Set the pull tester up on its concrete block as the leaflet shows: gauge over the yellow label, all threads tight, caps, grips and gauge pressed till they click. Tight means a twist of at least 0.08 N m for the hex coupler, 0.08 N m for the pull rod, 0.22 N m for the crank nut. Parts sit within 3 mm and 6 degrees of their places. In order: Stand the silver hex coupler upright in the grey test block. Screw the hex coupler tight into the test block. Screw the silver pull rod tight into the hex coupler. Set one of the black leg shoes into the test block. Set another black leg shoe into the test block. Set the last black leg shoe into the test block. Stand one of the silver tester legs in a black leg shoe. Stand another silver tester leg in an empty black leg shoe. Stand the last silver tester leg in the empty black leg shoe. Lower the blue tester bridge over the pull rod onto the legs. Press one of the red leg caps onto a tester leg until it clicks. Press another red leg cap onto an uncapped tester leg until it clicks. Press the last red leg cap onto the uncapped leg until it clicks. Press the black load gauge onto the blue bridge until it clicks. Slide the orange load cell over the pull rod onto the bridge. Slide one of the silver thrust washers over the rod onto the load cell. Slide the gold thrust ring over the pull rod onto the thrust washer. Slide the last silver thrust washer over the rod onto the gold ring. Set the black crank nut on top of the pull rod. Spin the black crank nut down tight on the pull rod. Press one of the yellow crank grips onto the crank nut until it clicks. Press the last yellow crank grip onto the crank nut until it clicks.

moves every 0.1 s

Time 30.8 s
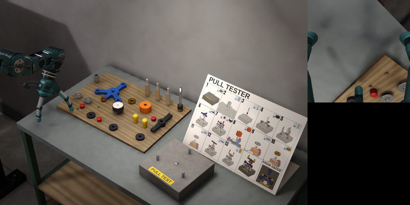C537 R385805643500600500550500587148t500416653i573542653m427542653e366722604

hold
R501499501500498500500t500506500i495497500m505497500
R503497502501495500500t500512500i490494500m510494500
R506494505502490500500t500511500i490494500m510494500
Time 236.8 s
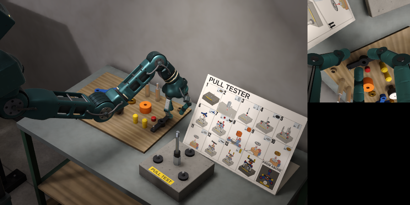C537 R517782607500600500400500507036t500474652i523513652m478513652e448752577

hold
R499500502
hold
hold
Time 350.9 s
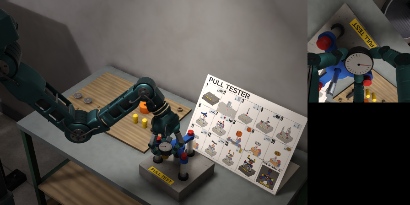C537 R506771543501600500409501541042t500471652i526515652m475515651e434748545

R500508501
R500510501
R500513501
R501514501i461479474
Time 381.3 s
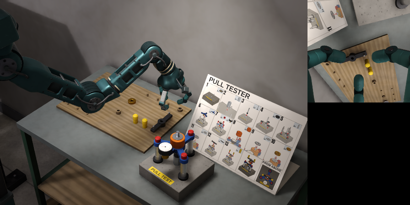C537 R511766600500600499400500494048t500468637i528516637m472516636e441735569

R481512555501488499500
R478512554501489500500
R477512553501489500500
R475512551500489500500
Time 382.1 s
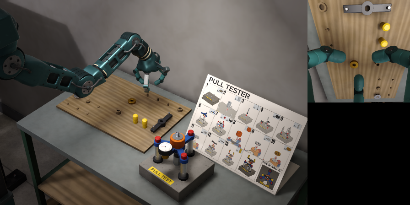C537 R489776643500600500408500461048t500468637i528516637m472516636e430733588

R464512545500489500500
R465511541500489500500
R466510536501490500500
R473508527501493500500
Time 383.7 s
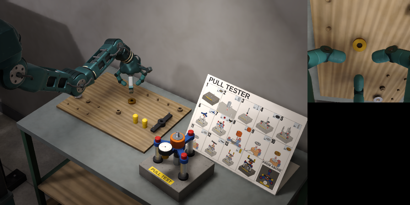C537 R471794663500600500416500445048t500468637i528516637m472516636e421739598

R500520500e500522500
R500515500e500522500
R500508500
hold
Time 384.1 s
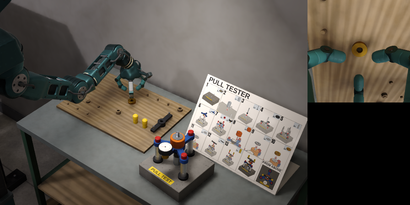C537 R471799663500600500416500445048t500468637i528516637m472516636e421747598

hold
hold
hold
R500509499
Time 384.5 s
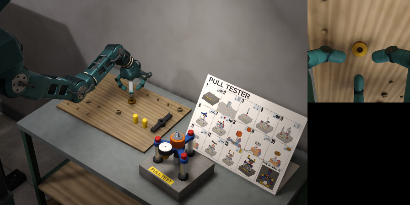C537 R471799663500600500416500445048t500468637i528516637m472516636e421747598

R500518498
R499525498
R499525499
R499523500500500500500
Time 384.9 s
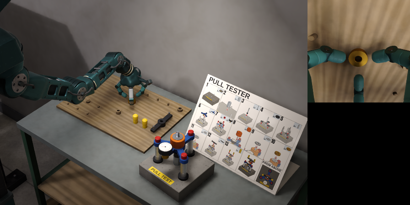C537 R470809663500600500416500445048t500468637i528516637m472516636e421748597

R500519500
R500511500
hold
hold
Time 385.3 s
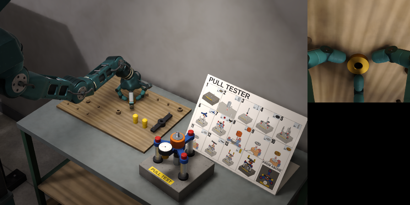C537 R470813663500600500416500445048t500468636i528516636m472516636e421747597

Rt500502500i498499500m502499500
R500501500t500504500i496498500m504498500
hold
Ri496498500m504498500
Rt500505500i496498500m504498500
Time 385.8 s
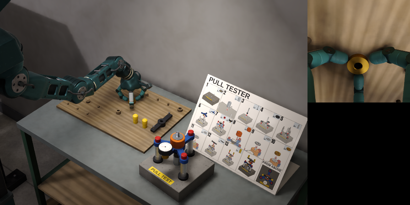C537 R470813663500600500416500445040t500472636i524514636m476514636e421747597

Ri496498500m504498500
Ri496498500m504498500
Rt500498500i496498500m504498500
Rt500500499i498499499m502499499
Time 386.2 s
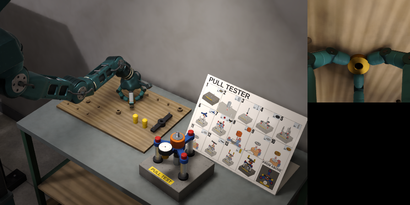C537 R470813663500600500416500445033t500475636i521512636m479512636e421747597

Rt500504497i493496496m507496496
Rt500509495i489494493m511494493
Rt500509495i489493492m511493492
Rt500508496i490494493
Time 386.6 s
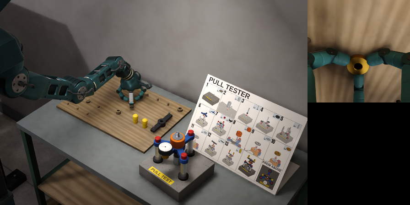C537 R470813663500600500416500445030t500475635i520511635m480511635e421747597

Rm511493493
Rm511493493
Rm511493493
hold
R500499500
R500494500
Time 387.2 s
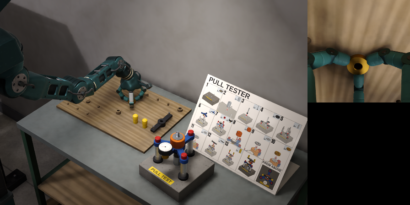C537 R470813663500600500416500445030t500476635i520511635m480511635e421747597

R500489500
R501487499
R503486497500501500500
R507485494500502500500
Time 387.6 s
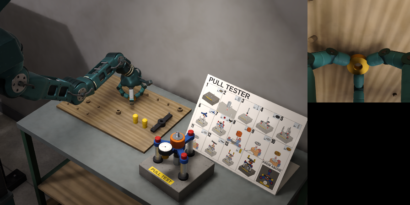C537 R471808662500600500416500446030t500476635i520511635m480511635e421748597

R511485489500503500500
R520484479500506500500i490493493m510493493
R529481470500509500500i490493493m510493493
R534478463499511501500i490493493m510493493
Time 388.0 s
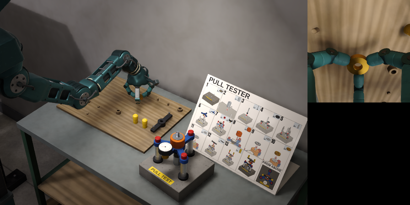C537 R479801654501600500412501453030t500476635i520511635m480511635e424750593

R535477459499512501500i490493493m510492493
R534476456500512500500i490493493m510492493
R532477455500512500500i490493493m510492493
R530477454499512500500i490493493m510492493
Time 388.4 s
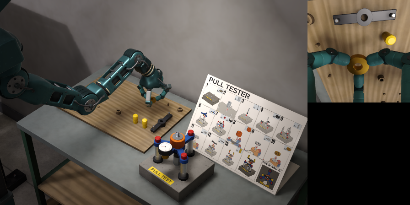C537 R495791634500600501404500471030t500476635i520511635m480511635e431751585

R528476453499512500500i490493493m510492493
R527476451499512500500i490493493m510492493
R525476450499513500500i490492493m510492493
R522476450500513500500i490492493m510492493
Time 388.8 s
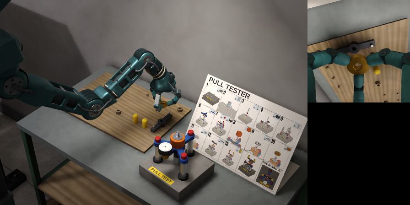C537 R506781613500600500401500489030t500476635i520511635m480511635e438750578

R520475449500512500500i490492493m510492493
R518475448499512500500i490492493m510492493
R516475448499513500500i490492493m510492493
R513476448500513500500i490492493m510492493
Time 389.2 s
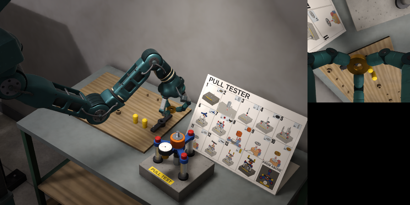C537 R513770591500600500400500507030t500476635i520511635m480511635e445749570

R511476447500513500500i490492493m510492493
R509475446499512500500i491492493m510492493
R507475446499512500500i491492493m510492493
R504476449499512500500i491492493m510491493
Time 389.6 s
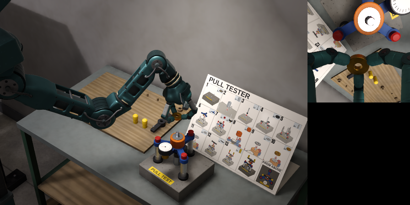C537 R517761572500600500403500523030t500476635i520511635m480511635e451746560

R502478453500512501500i491492493m510491493
R501483463500509501500i491492493m510491493
R500489475499506500500i491492493m510491493
R499494488499503500500i491492493m510491493
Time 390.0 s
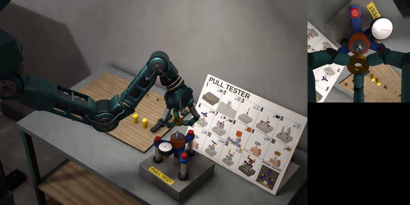C537 R517754555500600500407500537030t500476635i520511635m480511635e455743553

Ri491492493m510491493
Ri491492493m509491493
Ri491492493m509491493
R500501500i491491493m509491493
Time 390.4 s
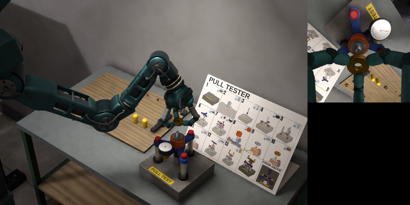C537 R517753555500600500407500537030t500476635i520511635m480511635e455743553

R500506500i491491493m509491493
R500512500i491491493m509491493
R499517501i491491493m509491493
R499518500i491491493m509491493
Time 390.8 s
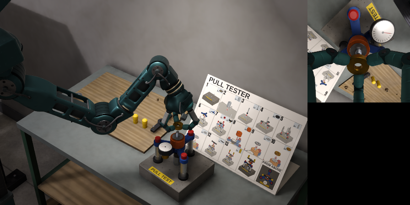C537 R517759555500600500407500537030t500476635i520511635m480511635e453745553

R500514500i491491493m509491493
R500509500i491491493m509491493
R500507500i491491493m509491493
R500506500i491491493m509491493
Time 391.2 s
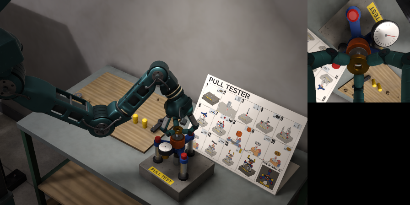C537 R517763555500600500407500537030t500476635i520511635m480511635e451748552

R500506500i491491493m509491493
R499508500i491491493m509491493
R499512500i491491493m509491493
R500514500i491491493m509491493
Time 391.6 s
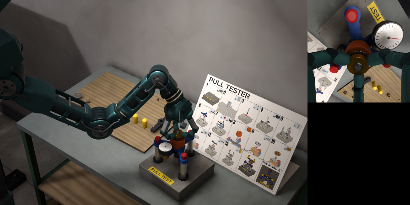C537 R517767555500600500407500537030t500476635i520511635m480511635e450750552

R500509500i491491493m509491493
R500503500i491491493m509490493
Ri491491493m509490493
Ri491491493m509490493
Ri491491493m509490493
Rt500506497i493493495m507493495
Rt500502499i498498498m503497498
Rt500499500i501500500m499500500
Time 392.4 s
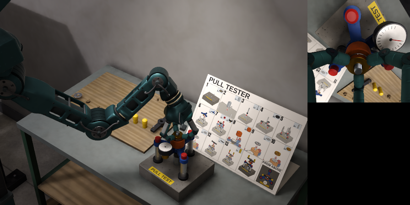C537 R517769555500600500407500537030t500475635i520511635m480511635e449751552

Rt500498500
Rt500498500i501501500m498501500
Rt500498500i502501500m498501500
Rt500494500i506503500m494503500
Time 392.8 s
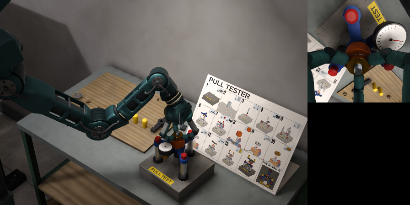C537 R517769555500600500407500537035t500473635i522512635m478513635e449751552

Rt500495501i506503501m495503501
hold
Rm498501501
R500498500
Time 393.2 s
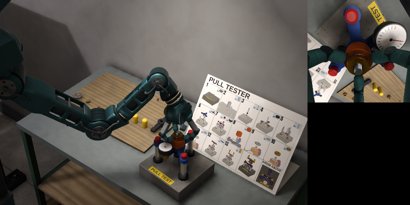C537 R517769555500600500407500537046t500468636i527516636m473515636e449751552

R500491500
R500482500
R500473501
R499470505500499500500
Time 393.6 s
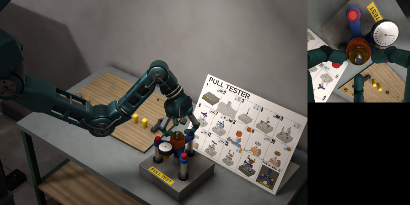C537 R517761555500600500407500537046t500468636i527516636m473515636e451748552

R497481520500496500500
R495496536500494500500i501501500m499501500
R491507550500492500500
R488513555500490500500
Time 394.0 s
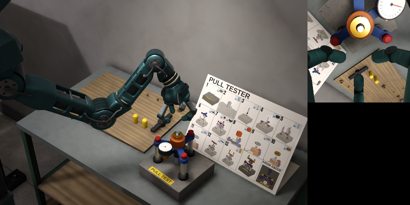C537 R514759571500600500404500528048t500468636i528516636m472516636e451746559

R485516557500489500500
R483516555500490500500
R481516554500490500500
R478515553501490500500
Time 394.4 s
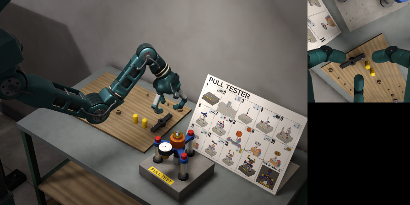C537 R507766594500600499401500513048t500468636i528516636m472516636e444749570

R475516553501490500500
R473516552500490500500
R471515550500490500500
R469515548501490500500
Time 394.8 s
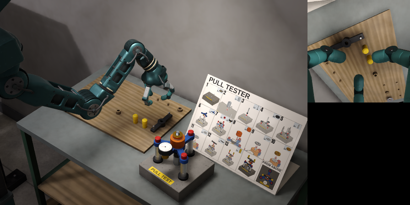C537 R495773615500600499400500498048t500468636i528516636m472516636e436751580

R467516546501490500500
R464516545500490500500
R462515544500490501500
R461515542501490501500
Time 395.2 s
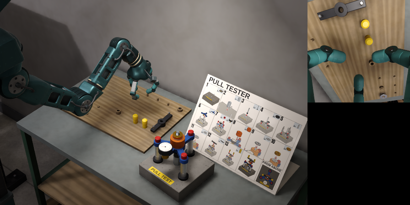C537 R480779634500600499401500484048t500468636i528516636m472516636e426753587

R459515540501490500500
R457516538500490500500
R455515536500490500500
R453515534501490500500
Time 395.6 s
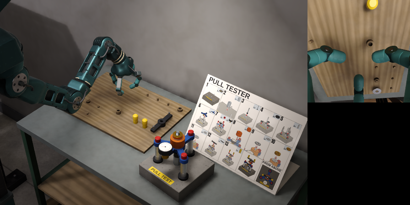C537 R461786650500600499405500469048t500468636i528516636m472516636e416755592

R451516532501490500500
R451515530500490500500
R450515527500490501500
R448515526501490501500
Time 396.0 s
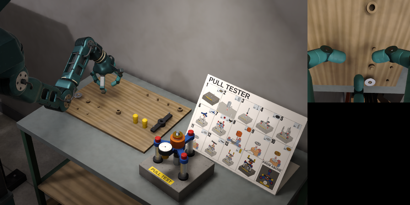C537 R440792662500600499410500456048t500468636i528516636m472516636e406757596

R446516523501489500500
R446515521500490500500
R448515517500491500500
R453513514501491501500
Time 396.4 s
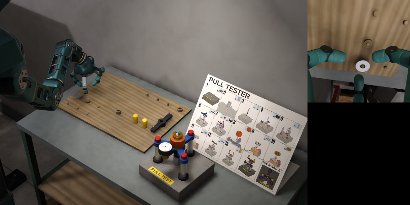C537 R418799670501600500418500443048t500468636i528516636m472516636e395757597

R463510509500493501500
R475506506500495500500
R487503503
hold
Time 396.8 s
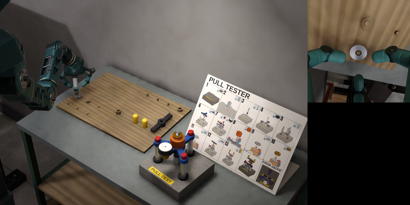C537 R409801673501600500421500438048t500468636i528516636m472516636e390758598

hold
hold
hold
R500506500500500501500
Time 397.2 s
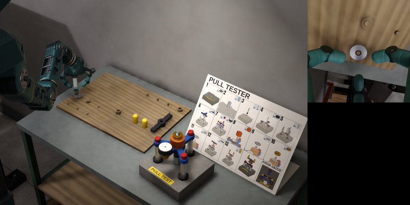C537 R409801673500600500421500438048t500468636i528516636m472516636e390758598

R500512501
R500517501
R500518500501500500500
R499518500
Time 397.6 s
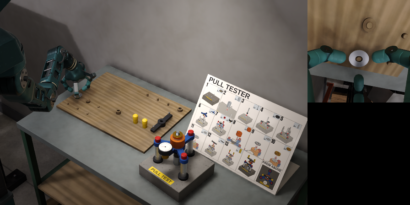C537 R409808673500600500421500438048t500468636i528516636m472516636e390759597

R499515500
R500508500
hold
hold
Rt500502500i497498500m502499500
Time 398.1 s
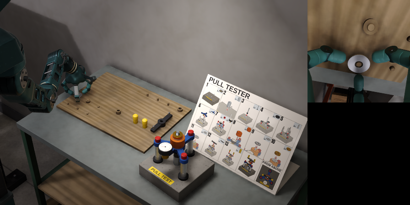C537 R409812673500600500421500438048t500468636i528516636m472516636e390759596

Rt500504500i495497500m504498500
Rt500504500
Rt500504500i496498500m504498500
Rt500505500i496498500m504498500
